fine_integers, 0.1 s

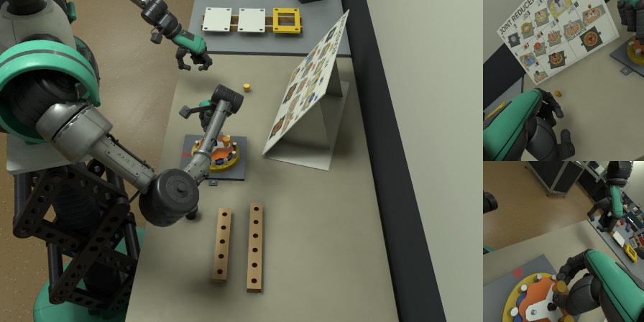R 375 -2 77, 0 2 -100, -7 100 2, 19, tips 16 30 125, 23 64 125, 7 63 125, -10 40 66, -22 39 59. L 396 258 100, 1 0 -100, -94 34 -1, 11, tips 17 -28 106, 17 -66 108, 6 -44 74, -10 -40 66, -21 -39 59. Base. Camera 141 -1041 1051, 21 67 -72, 95 -30 0
37547,-229,7746,-1038,31370,248,1856,1557,2951,12472,2334,6359,12502,671,6256,12531,-974,4021,6572,-2172,3939,5931,39577,25768,9989,-18065,25657,-90,1111,1713,-2841,10605,1750,-6553,10766,615,-4350,7409,-989,-4030,6584,-2091,-3948,5924,0,0,0

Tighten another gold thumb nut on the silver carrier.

37491,17,7915,-5962,30978,472,1698,1526,2733,12428,2335,6049,12503,671,5756,12531,-988,4035,6544,-2158,3940,5942,39592,25800,9959,-18068,25668,-94,1106,1804,-2826,10627,1753,-6581,10749,612,-4371,7357,-994,-4034,6564,-2107,-3911,5921,-2,-2,2
